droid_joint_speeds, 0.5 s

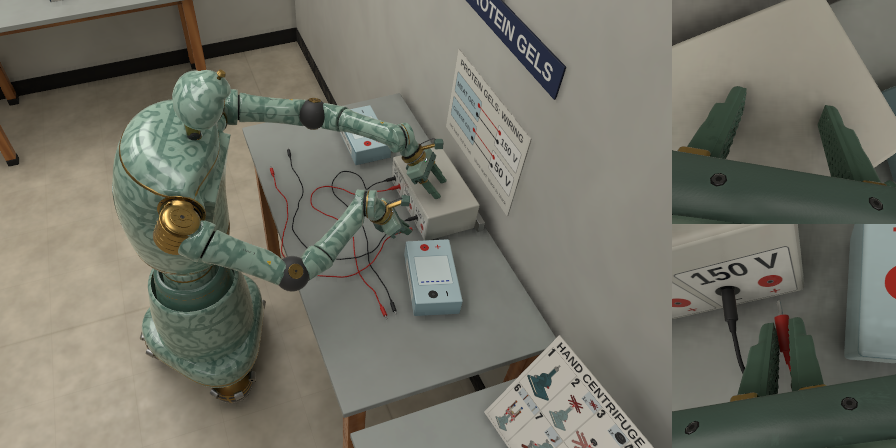R joints 79 12 -64 74 61 -80 -122, 708 -18 59, 60 23 -77, 36 -93 0, 10. L joints 95 9 -69 43 78 -67 -147, 807 94 126, 62 -21 -76, -32 -95 0, 60. Torso joints 205. Base. Camera 560 -1222 1495, -3 65 -76, 100 4 -1

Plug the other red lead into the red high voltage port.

[0.00, 0.00, 0.00, -0.02, 0.00, 0.01, -0.02, 1.00, 0.00, 0.00, 0.00, 0.00, 0.00, 0.00, 0.00, 0.45, 0.000, 0.000, 0.000, 0.000]
